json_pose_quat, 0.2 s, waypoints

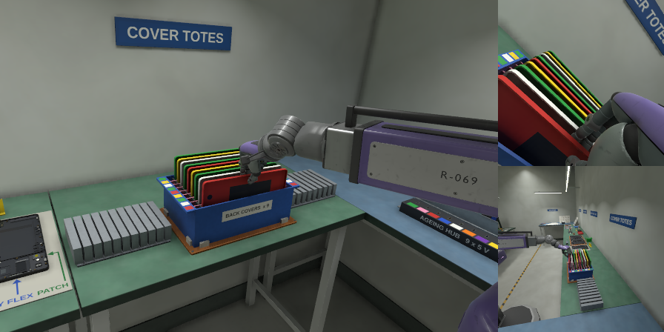R 705 106 172, 25 -16 -95, 96 -9 27, 12, tips 14 34 122, 23 61 123, 6 61 123, -8 30 74, -18 31 66. Base. Camera 51 597 539, 74 -55 -38, -57 -82 9
{"arm": {"position": [0.705, 0.106, 0.172], "rotation": [0.147, 0.738, 0.658, 0.040], "gripper": 0.012, "thumb": [0.014, 0.034, 0.122], "index": [0.023, 0.061, 0.123], "middle": [0.006, 0.061, 0.123], "ring": [-0.008, 0.030, 0.074], "little": [-0.018, 0.031, 0.066]}, "base": [0.000, 0.000, 0.000]}

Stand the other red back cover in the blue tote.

{"arm": {"position": [0.705, 0.107, 0.175], "thumb": [0.015, 0.033, 0.122], "index": [0.023, 0.060, 0.122], "ring": [-0.008, 0.031, 0.077], "little": [-0.018, 0.032, 0.067]}}
